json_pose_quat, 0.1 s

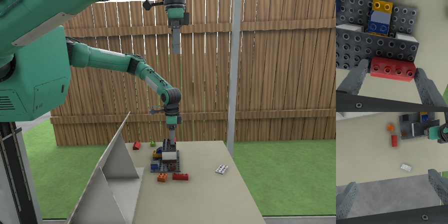R 578 7 504, 0 0 -100, 0 100 0, 110. L 559 220 88, 0 0 -100, 3 100 0, 73. Base. Camera 548 -773 521, -1 96 -29, 100 -1 -4
{"right": {"position": [0.578, 0.007, 0.504], "rotation": [0.001, 0.000, -1.000, 0.001], "gripper": 0.110}, "left": {"position": [0.559, 0.220, 0.088], "rotation": [0.001, -0.015, -1.000, -0.001], "gripper": 0.073}, "base": [0.000, 0.000, 0.000]}

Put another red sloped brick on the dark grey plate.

{"right": {"position": [0.579, 0.007, 0.504]}, "left": {"position": [0.560, 0.221, 0.103]}}
